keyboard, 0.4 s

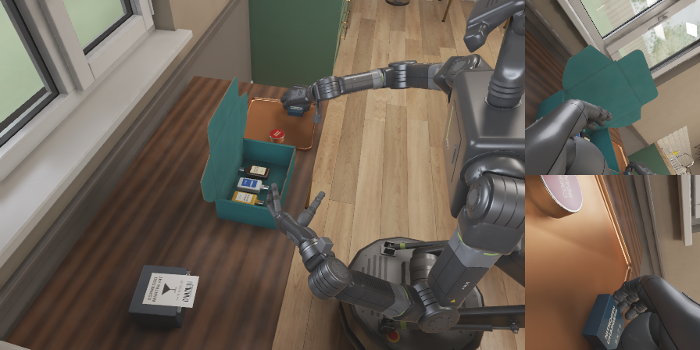R 118 849 1156, 8 83 55, -97 -5 23, 56, tips 14 12 124, 21 82 126, 4 83 125, -12 79 122, -27 81 109. L 75 683 587, 24 -13 96, 97 -3 -24, 96, tips 15 12 123, 21 -106 124, 4 -106 125, -13 -107 122, -28 -104 102. Base. Camera 1590, -1 73 69, 100 2 0

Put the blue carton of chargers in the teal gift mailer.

R> a1 r27 s3 x17 thumb 0 7 -2 index 0 -8 -1 middle 0 -7 -1 ring 0 -2 0 little 0 -2 0
